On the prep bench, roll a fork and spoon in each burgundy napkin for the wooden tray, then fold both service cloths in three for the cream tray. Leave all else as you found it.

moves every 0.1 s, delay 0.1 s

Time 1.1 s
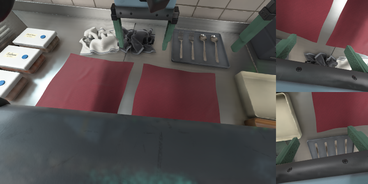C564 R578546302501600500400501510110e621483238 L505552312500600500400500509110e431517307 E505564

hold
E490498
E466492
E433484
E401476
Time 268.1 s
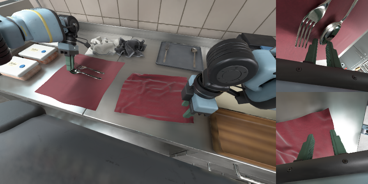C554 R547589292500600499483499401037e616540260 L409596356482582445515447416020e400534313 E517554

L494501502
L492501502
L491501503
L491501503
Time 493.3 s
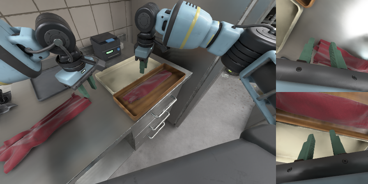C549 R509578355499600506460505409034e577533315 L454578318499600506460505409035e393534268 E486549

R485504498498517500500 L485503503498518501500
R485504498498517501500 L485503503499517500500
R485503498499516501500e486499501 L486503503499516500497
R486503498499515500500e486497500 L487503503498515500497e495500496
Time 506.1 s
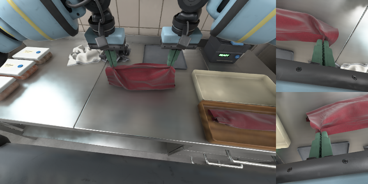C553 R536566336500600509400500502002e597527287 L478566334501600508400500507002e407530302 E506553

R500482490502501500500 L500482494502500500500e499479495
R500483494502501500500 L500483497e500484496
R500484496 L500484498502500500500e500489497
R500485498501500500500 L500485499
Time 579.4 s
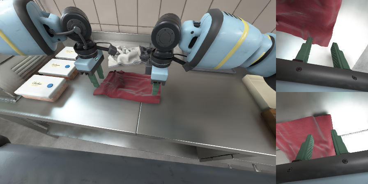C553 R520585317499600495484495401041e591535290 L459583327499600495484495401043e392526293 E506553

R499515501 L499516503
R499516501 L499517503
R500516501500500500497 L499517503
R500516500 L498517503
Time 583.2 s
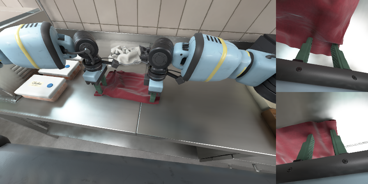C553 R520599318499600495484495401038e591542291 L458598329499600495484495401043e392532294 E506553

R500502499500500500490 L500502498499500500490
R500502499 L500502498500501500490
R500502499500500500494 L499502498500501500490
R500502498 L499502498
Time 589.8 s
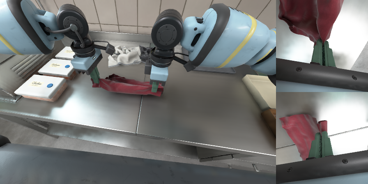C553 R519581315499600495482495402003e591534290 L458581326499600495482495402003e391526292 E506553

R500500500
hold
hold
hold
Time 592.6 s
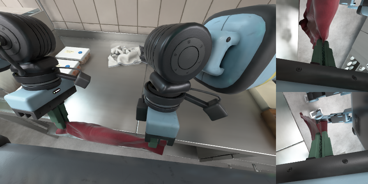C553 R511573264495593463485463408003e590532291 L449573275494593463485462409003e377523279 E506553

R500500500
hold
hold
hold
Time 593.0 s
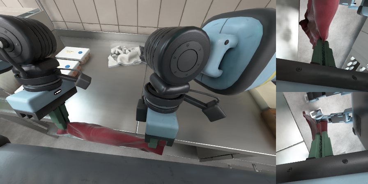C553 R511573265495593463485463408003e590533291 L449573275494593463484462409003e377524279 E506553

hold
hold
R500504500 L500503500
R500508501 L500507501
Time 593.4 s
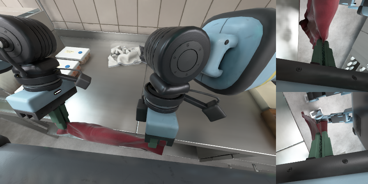C553 R511573265495593463485463408003e590533291 L449573275494593463484462409003e377524279 E506553

R501509503 L500510503e501501501
R501508504e504501499 L500509504
R501507507 L502507507
R502506512 L502506512501499500500
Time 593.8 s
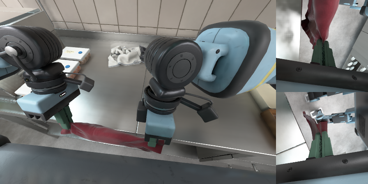C553 R511578266495593463485463408003e590535291 L450578276494593463484462409003e377525280 E506553

R503505520501500500500 L503504520
R504503527502500500500 L504503526502500500500
R505503530503500500500 L505503530503500500500
R505504532504500500500 L505504532504500500500
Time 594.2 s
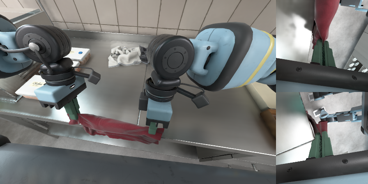C553 R513580274495593464485464408003e592537290 L451580284494593464485464408003e379526282 E506553

R505506534505500499500 L506506534505500499500
R505507535505500499500 L506507535505500499500
R505508535506500499500e499498500 L505508535506500499500e510498507
R505508536507500499500e499496501 L505508536507500499500e510499509
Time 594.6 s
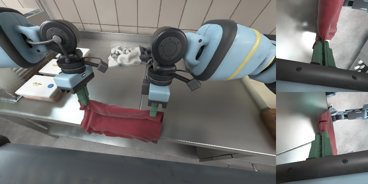C553 R515582291495596471484471406003e593538290 L454583301495596471485471406003e384527287 E506553

R505506536507500499500 L506506535507500499500e509502508
R505506535507500499500 L506506534507500499500e510501508
R505506534507500499500 L505506534506500499500
R505505532506500499500 L505505533506500499500
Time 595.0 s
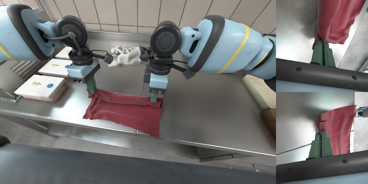C553 R518585306497598481484481403003e592536290 L456585316497598481484481403003e389526290 E506553

R504504531505500499500 L505504531506500499500
R504504529505500500500 L505504529506500499500
R504503527506500500500 L505503527505500499500
R504503524505500499500 L504502524504500499500
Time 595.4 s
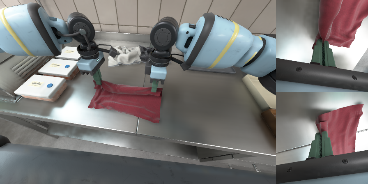C553 R520587320498599489484489402003e590537291 L458587330498599489484489402003e394528294 E506553

R503502521504500499500e495495501 L503502521504500499500
R502502518504500500500 L503502518504500499500
R501500511 L502501510
R501501503
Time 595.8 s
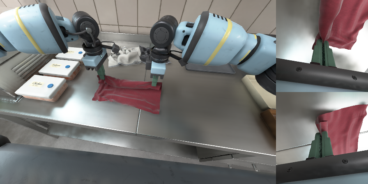C553 R521588329499600495484494401003e588536292 L460588339500600494484494401003e397529296 E506553

hold
hold
L500500500
hold
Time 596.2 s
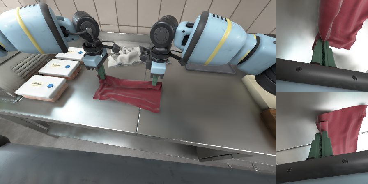C553 R521588329499600495484495401003e588536292 L460588339500600495484495401003e397529297 E506553

hold
hold
R500501498505500499500 L500500498505500499500
R500502496510500498500 L499501497511500499500
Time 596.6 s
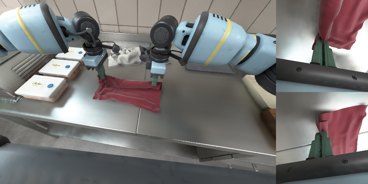C553 R521588329499600496484496401003e588536292 L460588339500600496484496401003e397529297 E506553

R499501494514500498500 L498502495514500498500
R499502494515500498500 L499502494515500497500
R499503494516500498500 L499503494517500497500e483497487
R499504493517500497500 L498504494518499498500e483499487
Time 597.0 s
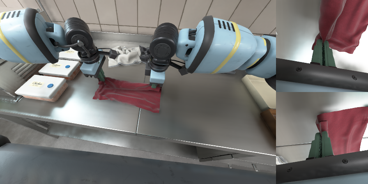C553 R521589327503598517484517403003e591535290 L459589337503598517484518403003e390529292 E506553

R499505491518500497500 L498504492518499497500
R498505490519500497500e501494499 L498505491518500497500
R498506490518501497500 L498507490518500497500
R499507490517501497500 L499507491517500497500
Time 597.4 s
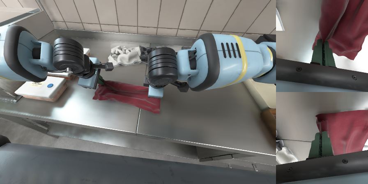C553 R520592323507589544486545412003e593534290 L459592333507590544486544412003e383530287 E506553

R499508491515500498500 L499507491515500498500
R499505493513500498500 L499504493514500498500
R499505494511500498500 L499504494512500498500
R499505494510500498500 L499505495510500498500
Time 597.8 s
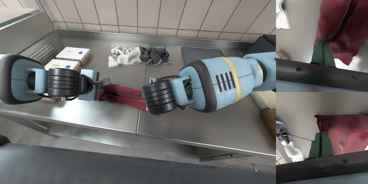C553 R520594320510579561487562423003e589535291 L458594330510579561487562422003e378535283 E506553

R500504495508500499500 L499504496508500499500
R499503497506500499500 L499503497506500499500
L499501499504500500500
R500500499
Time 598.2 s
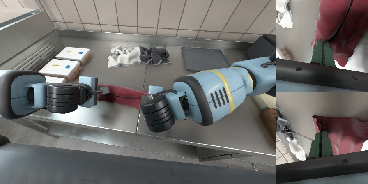C553 R520596318511570571489572431003e586537292 L458596328512570570489571431003e376540282 E506553

L500500500500500500500
hold
hold
R500500500500500500510 L500500500500500500510
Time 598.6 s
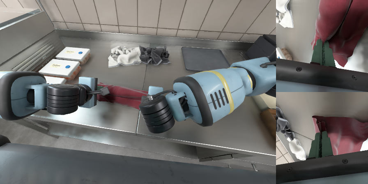C553 R520596317512570571489572431003e586537292 L458596328512569571489572432003e376540281 E506553

L500499499
R500499500
R500498499500500500506 L500498500500500500506
R500498499 L500498499
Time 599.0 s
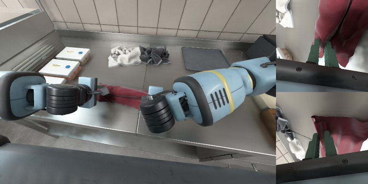C553 R520596317512570571489572431019e586537292 L458596327512569571489572432018e376540281 E506553

R500497499 L500497499
R500496499e499494500 L500496499
R500495498 L500495498
R499494497498500500500 L499494497498500500500
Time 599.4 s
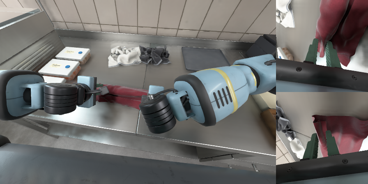C553 R520594317512570571489572431019e586535292 L458594327512569571489572432019e376539281 E506553

R499493497496500501503 L500494496496500501503
R500494497495500501500 L500494497494500501500e503489501
R501494497494500501500 L500494498493500501500e500487500
R500493498493500501500 L500493498493500501500
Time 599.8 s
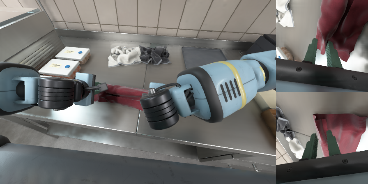C553 R519591315511574567488567427022e587533292 L458591325511574566488567427022e376536281 E506553

R499493498492500501500 L500493497492500501503
R500494498489500501500 L500494497490500502500
R500494498487500502507 L500494498487500502504
R500494500484500503500 L500494500484500503500
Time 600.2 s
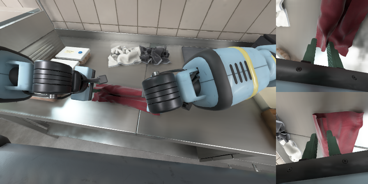C553 R519588314509583555487556418023e590531291 L458588324509583555487556418029e377532281 E506553

R500494501482500503504 L500495502482500503504
R500495503482500503500 L501495504481500503500
R500495505482500503504 L501495506481500503504
R501495507483500502500 L501496507482501503500e514491511
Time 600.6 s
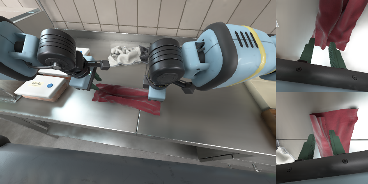C553 R519585315505595530485531406037e593531289 L458585325505595531485531406037e381527284 E506553

R501496509484500502503 L501496508484501502503
R500496509485500503500 L501496509485500502500
R500497508487500502500e495501502 L501497509486500502500
R501497508489500502500 L501497509488500502500
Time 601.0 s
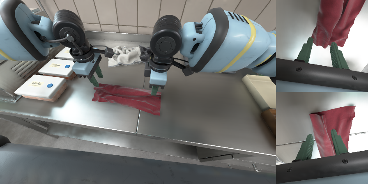C553 R520583318501600506484506402040e592533290 L458584329501600506484507402040e388525289 E506553

R501497507490500501500 L501498507490500502500
R500499504494500501500 L501499504
R500500501499500500503 L500500501499500500503
R500500500
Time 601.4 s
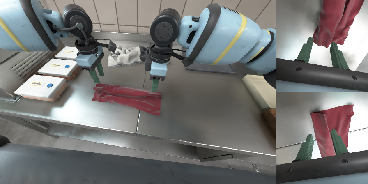C553 R520583321499600494484494402041e589534291 L459583332499600495484495402041e393525293 E506553

R500500500500500500500
hold
hold
hold
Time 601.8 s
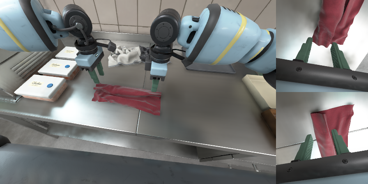C553 R520583321499600494484494401043e589534291 L458583332500600495484495401043e393525293 E506553

hold
R500505500 L500505501
R500510501500500500497 L500510501
R500514502 L499514502
R500516502 L499515502
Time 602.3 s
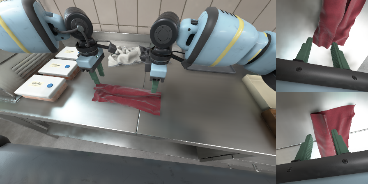C553 R520585321499600494484494401040e590535291 L458585332500600495484495401043e393526294 E506553

R500517501 L499517502
R500518501 L499518502
R500518501 L500518502
R500517502500501500497 L500516502
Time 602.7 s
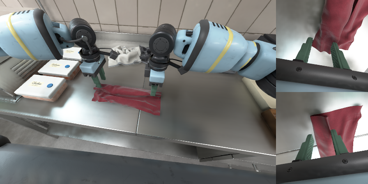C553 R520591321499600494484494401040e590539291 L458591333500600495484495401043e393529294 E506553

R500514502e500503500 L499513501e502502502
R500511501 L499511501500501500500
R500505500 L500506501
R500502500
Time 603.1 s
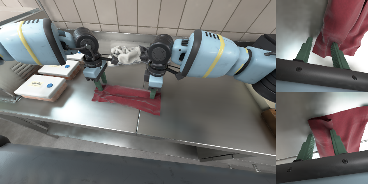C553 R520599322499600494483494402037e589542291 L458598334499600495483495402043e394531295 E506553

L500501500
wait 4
R500501500 L500502500
hold
R500501500 L500502500
hold
hold
R500501499500500500495 L500502499500500500493
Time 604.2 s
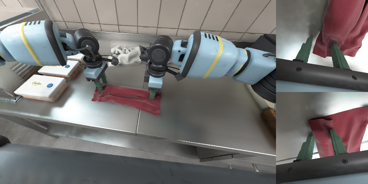C553 R520599322499600495483495402037e589542291 L458599334499600495483495402043e394531295 E506553

R499501498500500500490 L500502498500500500487
R499501498 L499502498
R500502498500500500494 L499503498500499500494
R500502498 L499502498
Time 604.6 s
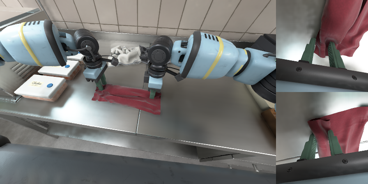C553 R520599321499600495483495402022e589542291 L458598333499600495483495402025e394531295 E506553

R500502499500500500495 L499503498500500500494
R500502498 L500503497
R500502498500500500494 L499503498500500500493
R499502498 L499503498
